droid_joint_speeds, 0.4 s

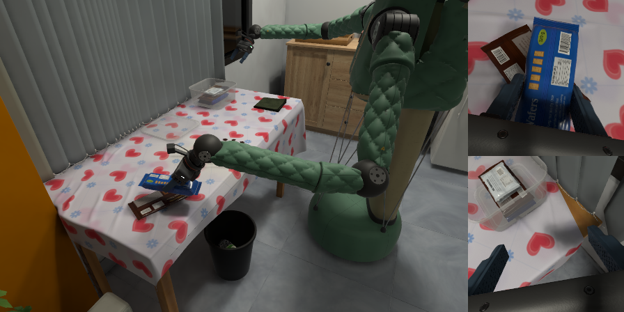R joints 49 64 -51 101 -90 52 -23, 836 -378 937, 46 53 -71, 75 -66 0, 101. L joints 4 49 14 91 -129 60 -4, 758 770 825, 69 6 -72, 8 -100 0, 56. Torso joints 670. Base. Camera 323 1451 1430, 24 -80 -54, -96 -27 -3

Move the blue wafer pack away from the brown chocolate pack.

[0.00, 0.01, 0.00, 0.01, 0.00, 0.00, 0.01, 0.08, 0.55, -0.15, -0.43, -0.21, -0.26, 0.17, 0.14, 0.50, -0.002, 0.000, 0.000, 0.002]
